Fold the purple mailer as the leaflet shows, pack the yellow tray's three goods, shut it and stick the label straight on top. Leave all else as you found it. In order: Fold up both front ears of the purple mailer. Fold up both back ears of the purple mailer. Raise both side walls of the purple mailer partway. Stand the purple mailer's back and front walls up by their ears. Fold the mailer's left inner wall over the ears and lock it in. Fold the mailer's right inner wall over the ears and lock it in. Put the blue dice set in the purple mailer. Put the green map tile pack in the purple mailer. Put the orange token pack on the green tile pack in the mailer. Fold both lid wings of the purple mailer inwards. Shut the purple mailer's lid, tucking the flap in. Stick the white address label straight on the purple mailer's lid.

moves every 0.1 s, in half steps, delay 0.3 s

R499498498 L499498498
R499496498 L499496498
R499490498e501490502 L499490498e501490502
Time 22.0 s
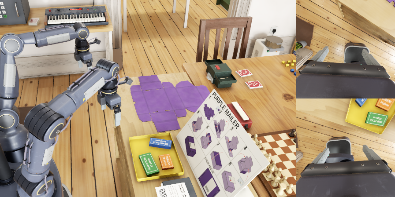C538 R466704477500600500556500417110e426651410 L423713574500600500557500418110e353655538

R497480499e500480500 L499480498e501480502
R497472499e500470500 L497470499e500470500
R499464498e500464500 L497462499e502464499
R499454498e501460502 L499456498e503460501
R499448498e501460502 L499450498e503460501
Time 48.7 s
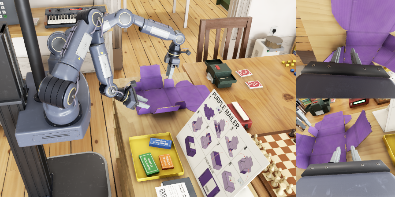C538 R506731534578557527524514404033e441626541 L536733598485597481523485404032e472647600

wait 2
R499502498 L499502498
R498522501 L501520494499500498500
R497542507500502500500 L503542493
R497548507 L503548493
R498542504500500500467 L501540494500500500468
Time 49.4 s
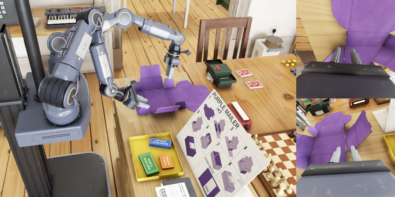C538 R506732534578557527524514404033e441626541 L535733598485597481523485404032e472647600

R497526502 L498526494
R497510499 L499510496
L498500497
hold
hold
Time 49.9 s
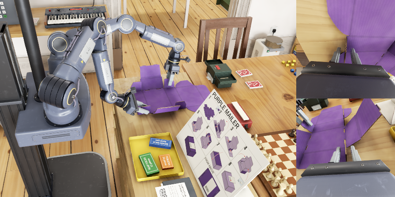C538 R506742536578557527523514404033e444637546 L536744596485597480523484404032e474654599

hold
hold
hold
R503498501496500512500e508474487 L498496497503500493500
R506496501493500525500 L495496496504500485500
R509498503489500537500 L495494496507500478500
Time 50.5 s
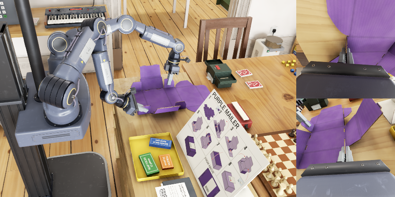C538 R505743536578557527523514404002e444637546 L536744596485597481523484404002e474654599

R511498505487500548500 L492494496509500474500
R513500505484498555500 L492494496511500470500
R515500504484498557500 L491494494511500470500
R519502504484498557500 L491494494513500469500
R521504505484500557500 L488494494512498468500
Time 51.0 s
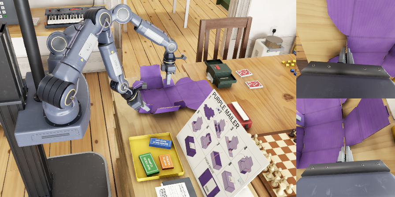C538 R507742536556581520519511402003e451622534 L535743596504599488521487403002e470642601

R519506504484500555500 L488496494510500469500
R519510504484500555500 L487496492511500470500
R518512505484498555500 L485498493511498470500
R517516503486498554500 L485498493511500470500
R513518505488498552500 L485500493509500472500
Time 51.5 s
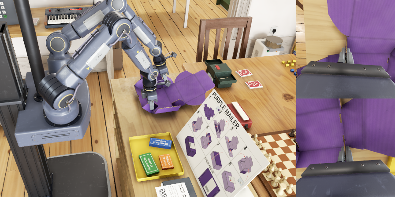C538 R512741538503600505518504402002e473617509 L533742595534594501520493402002e464626597

R509518503488498545512 L487500492509500474500
R502514503492500527500 L491500494506500484500
hold
hold
hold
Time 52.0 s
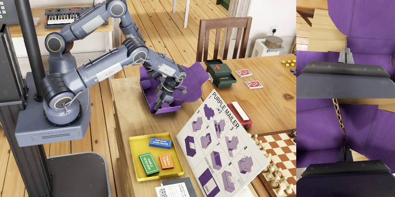C538 R516743538456589491521500402002e489642508 L531741594558581511522498402002e466622577

R500500500
R504496499504500495520
R528472502518502480500
R558452506532502466500
R580474513528494456500
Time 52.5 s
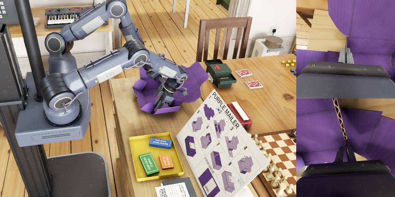C538 R516744539456589492520501402021e490645508 L530741594558581510521497402002e466622575

R587510520514488454500
R576522522505488458500
R559518518503490466466
R534510510502494479500
R513504505
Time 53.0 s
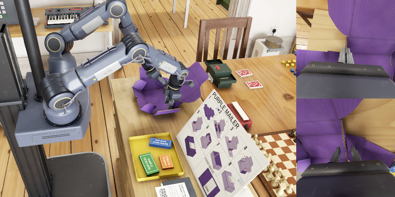C538 R534741542488599508527511405034e489635502 L530741594558581510521497402002e466622575

R503500501501498497500
hold
hold
hold
hold
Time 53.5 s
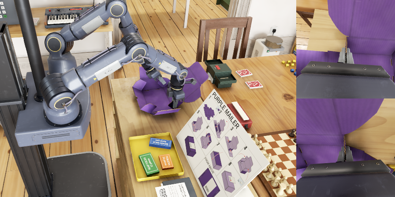C538 R541743544501600510533509406003e488637504 L530741594558581510521497402002e466622576

L500500500500500500512
hold
hold
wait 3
L481494496499500496520
R497500495 L446486489496498491500e488484479
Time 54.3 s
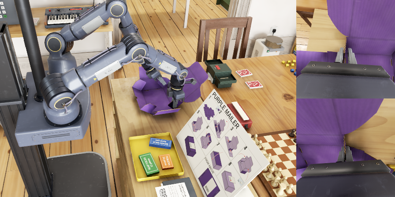C538 R541743544500600510533509406002e489637504 L530741594558581510521497402014e466622576

R497500495501500494500 L426480485494496487500
R497500495500500490500 L427480482493494486500
R496500498500502483500 L425490484493490483500
R494500499500504476500 L420506483496484476500
R492502498501506473500 L425514484499482474500
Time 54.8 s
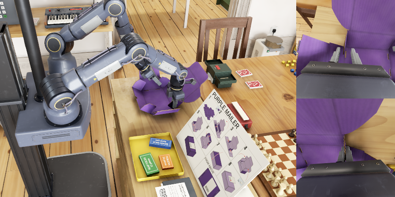C538 R541743544501599510533509406002e488636504 L521739592562578509522493403034e464619572

R492502498501506470500 L440512488502486479500
R492502498502506472500 L458508492501490484466
R492502498500506478500 L479502498502494492500e512526482
R494502499500504486500 L491500497e505512489
Le501504494
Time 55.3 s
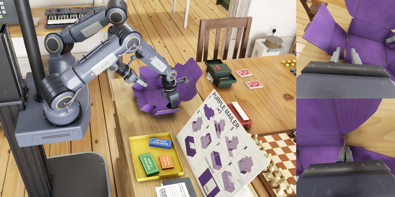C538 R539743544523597511529504404002e481628509 L501739588575564516532485407034e468626564

hold
R499500498499500498500
hold
hold
hold
